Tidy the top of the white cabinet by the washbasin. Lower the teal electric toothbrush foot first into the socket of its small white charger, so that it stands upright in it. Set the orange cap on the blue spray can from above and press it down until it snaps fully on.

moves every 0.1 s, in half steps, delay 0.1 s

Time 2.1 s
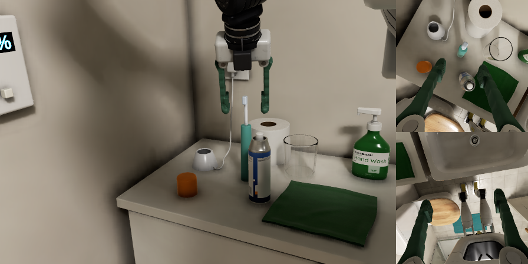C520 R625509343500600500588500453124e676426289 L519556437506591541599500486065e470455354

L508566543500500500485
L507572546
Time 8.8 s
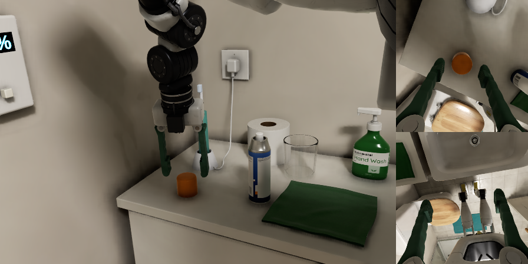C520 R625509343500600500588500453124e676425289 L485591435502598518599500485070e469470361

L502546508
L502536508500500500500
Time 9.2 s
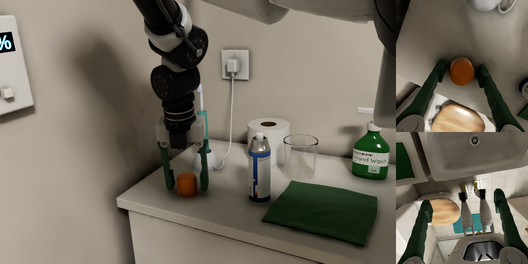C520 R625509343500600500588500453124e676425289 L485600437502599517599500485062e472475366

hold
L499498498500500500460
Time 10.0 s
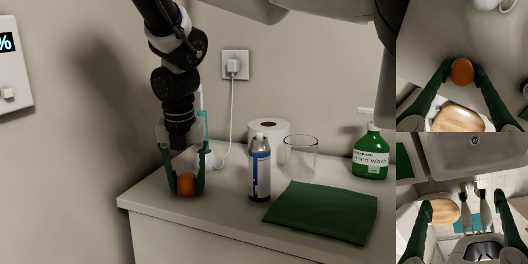C520 R625509343500600500588500453124e676425289 L485600437502599517599500485045e472476366

L500500500500500500490
hold
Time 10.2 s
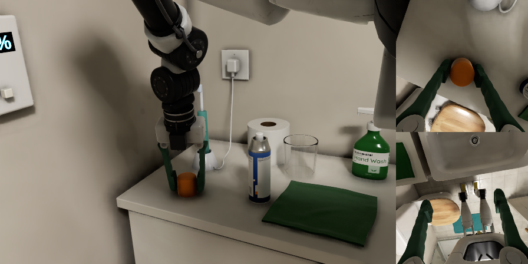C520 R625509343500600500588500453124e676425289 L485600437502599517599500485045e472476366

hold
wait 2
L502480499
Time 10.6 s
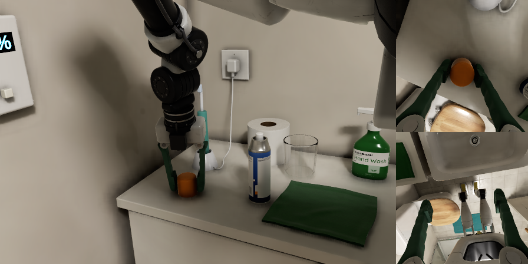C520 R625509343500600500588500453124e676425289 L485600437502599517599500485044e472476366

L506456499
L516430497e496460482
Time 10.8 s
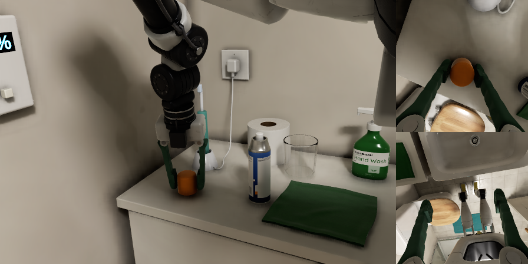C520 R625509343500600500588500453124e676425289 L486597437502598517599500485044e472475365

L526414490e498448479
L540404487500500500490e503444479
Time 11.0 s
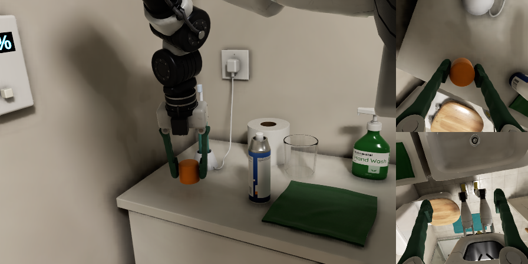C520 R625509343500600500588500453124e676426289 L488589436503598518599500485046e471471363

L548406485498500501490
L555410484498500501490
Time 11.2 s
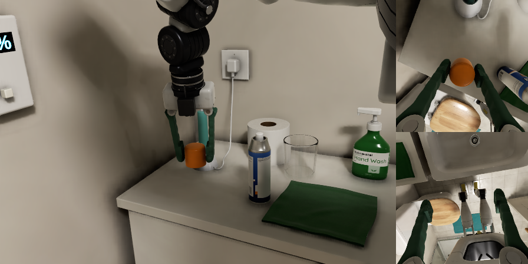C520 R625509343500600500588500453124e676426289 L493579435503598518599500485047e470465360

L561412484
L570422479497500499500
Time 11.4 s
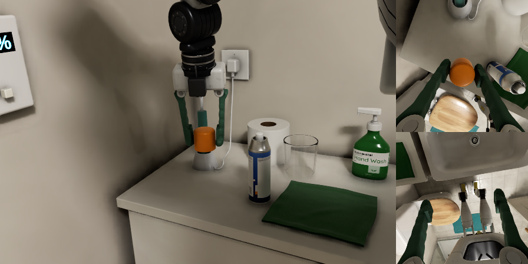C520 R625509343500600500588500453124e676426289 L499569433502598518599500485047e471459358

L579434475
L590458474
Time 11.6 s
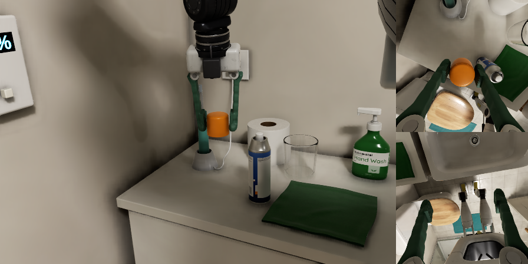C520 R625509343500600500588500453124e676426289 L506561431502598518599500485047e473454357

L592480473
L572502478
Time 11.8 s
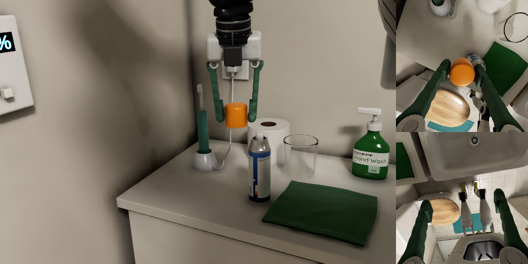C520 R625509343500600500588500453124e676426289 L516557428502598517599501485046e477450357

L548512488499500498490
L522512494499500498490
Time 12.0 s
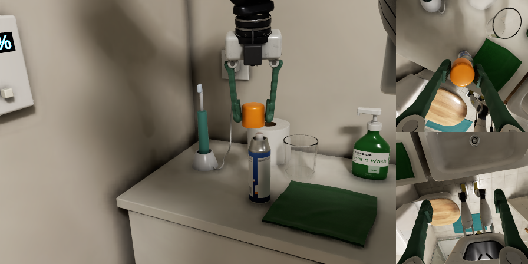C520 R625509343500600500588500453124e676426289 L523558426502599517599501485045e480449359

L506504499499500498490
hold
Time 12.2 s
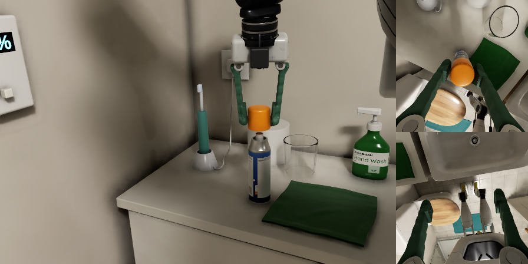C520 R625509343500600500588500453124e676426289 L525559425502599517599500486044e482449360

L500500500
hold
hold
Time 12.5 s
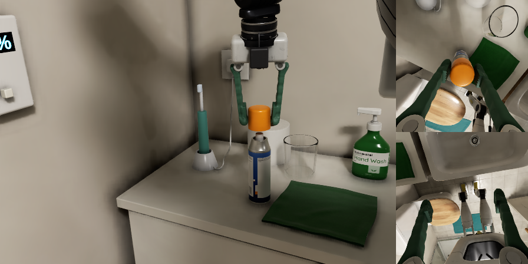C520 R625509343500600500588500453124e676426289 L525559426503599517599500486044e482449360

L500516500
L500534500
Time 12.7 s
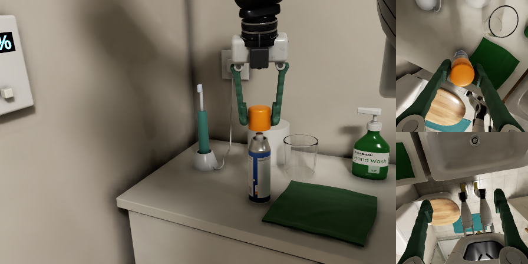C520 R625509343500600500588500453124e676426289 L525559426503599517599500486044e482449360

L500542500
L501542502502500499500e503514512
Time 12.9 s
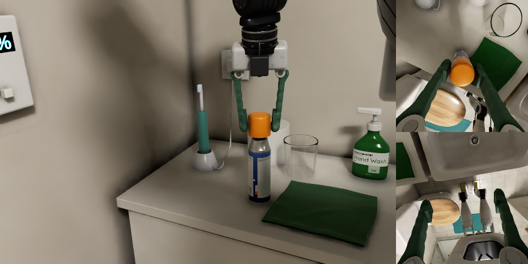C520 R625509343500600500588500453124e676426289 L525564425502599516599500486045e482450362

L500536500
L500526500
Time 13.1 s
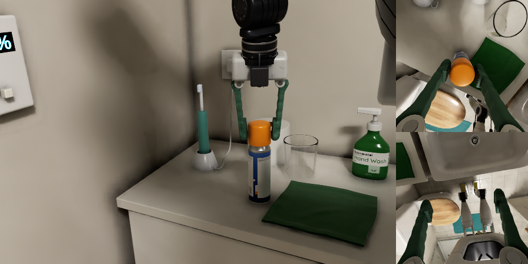C520 R625509343500600500588500453124e676426289 L525568426503599517599500486045e482452363

L500520500
L500524500
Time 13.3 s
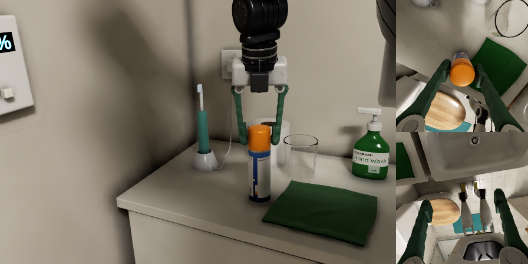C520 R625509343500600500588500453124e676426289 L525570426502598518599500486046e483453364

hold
L497524499
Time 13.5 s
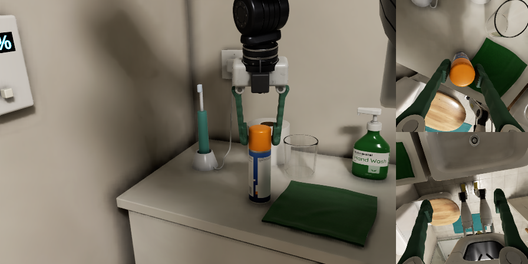C520 R625508342500600500588500453124e676426289 L525570426503598518599500486046e483453364

hold
hold
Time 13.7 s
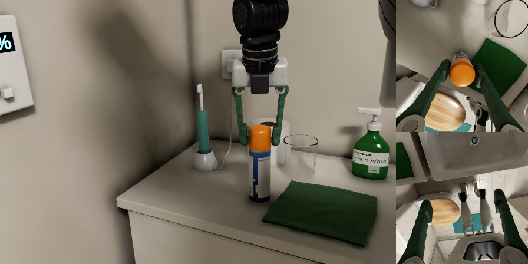C520 R625509343500600500588500453124e676426289 L525570426503598518599500485046e483454364

L497514499
L497506499
L497498499
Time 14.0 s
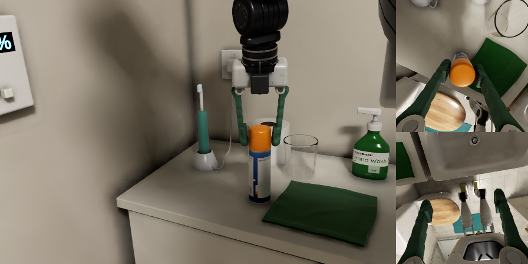C520 R625509343500600500588500453124e676426289 L525570426503598518599500485046e482454364

L499492498
L500490500
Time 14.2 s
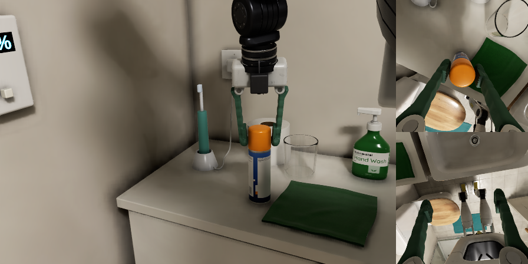C520 R625509343500600500588500453124e676426289 L525570426503598517599500486046e482454364

hold
hold
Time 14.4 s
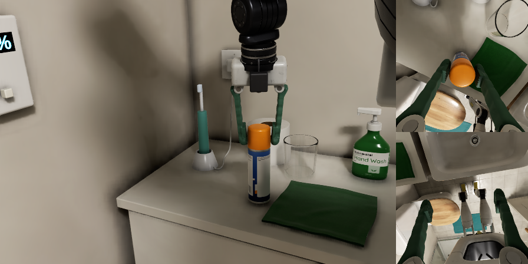C520 R625509343500600500588500453124e676426289 L525569426503598517599500486046e482453363

hold
L500506500
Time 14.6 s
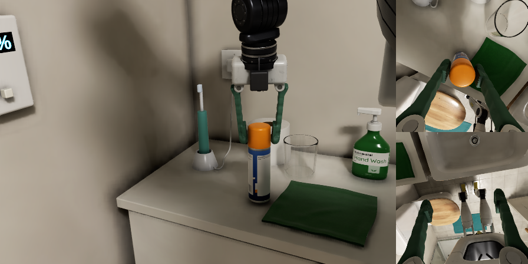C520 R625509343500600500588500453124e676426289 L525569426503598517599500486046e482453363

L500510500500500500524
hold
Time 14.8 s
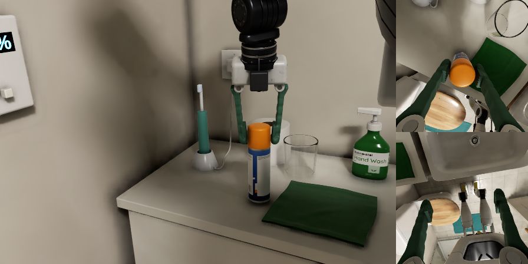C520 R625509343500600500588500453124e676426289 L525569426503598517599500486046e482453364

L500502500
L500502500
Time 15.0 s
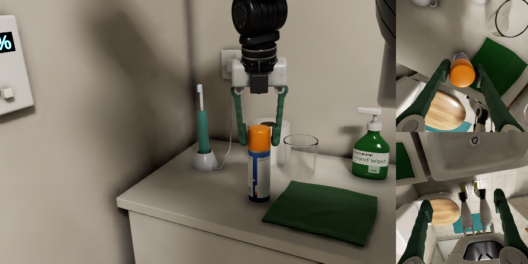C520 R625509343500600500588500453124e676426289 L525570426503598517599500486052e482454364

hold
hold
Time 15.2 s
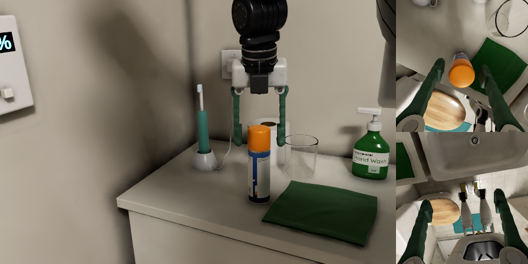C520 R625509343500600500588500453124e676426289 L525570426503598517599500486070e482454364

L499498498
L500484496
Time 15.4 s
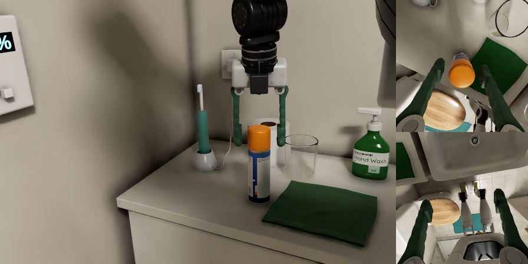C520 R625509343500600500588500453124e676426289 L525570426503598517599500486070e482454364

L499464494
L499440489
